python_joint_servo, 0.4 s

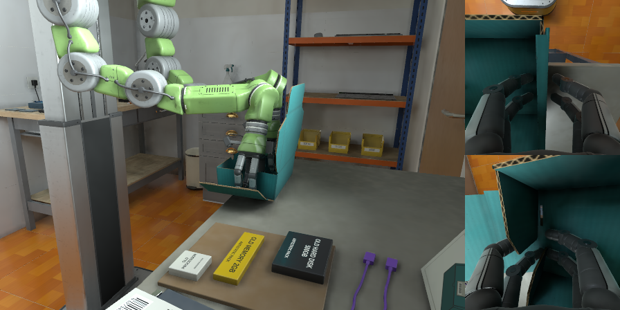R joints -20 7 57 29 25 -125 -29, 541 -113 866, -1 -34 -94, 0 94 -34, 15, tips 18 -19 146, 18 12 142, -18 13 142, -18 -3 146. L joints -11 5 42 60 50 -135 -29, 535 110 873, 0 0 -100, 0 100 0, 29, tips 18 22 147, 18 -23 146, -18 -23 146, -18 22 147. Torso joints 743. Base. Camera 806 -889 1189, -36 89 -27, 93 37 1
right.servo_j([-0.350, 0.121, 0.998, 0.506, 0.436, -2.176, -0.498])
right.gripper.move(0.015)
right.move_thumb(0.018, -0.019, 0.146)
right.move_index(0.018, 0.012, 0.142)
right.move_middle(-0.018, 0.013, 0.142)
right.move_ring(-0.018, -0.003, 0.146)
left.servo_j([-0.193, 0.084, 0.725, 1.049, 0.881, -2.362, -0.499])
left.gripper.move(0.029)
left.move_thumb(0.018, 0.022, 0.147)
left.move_index(0.018, -0.023, 0.146)
left.move_middle(-0.018, -0.023, 0.146)
left.move_ring(-0.018, 0.022, 0.147)
torso.move(0.743)
base.move(0.000, 0.000, 0.000)

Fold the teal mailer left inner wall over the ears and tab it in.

right.servo_j([-0.346, 0.137, 0.960, 0.487, 0.431, -2.157, -0.509])
right.gripper.move(0.022)
right.move_index(0.018, 0.020, 0.145)
right.move_middle(-0.018, 0.019, 0.145)
right.move_ring(-0.018, 0.002, 0.144)
left.servo_j([-0.190, 0.051, 0.947, 0.967, 1.049, -2.582, -0.323])
left.gripper.move(0.032)
left.move_thumb(0.018, 0.024, 0.147)
left.move_middle(-0.018, -0.024, 0.146)
left.move_ring(-0.018, 0.024, 0.147)
torso.move(0.742)
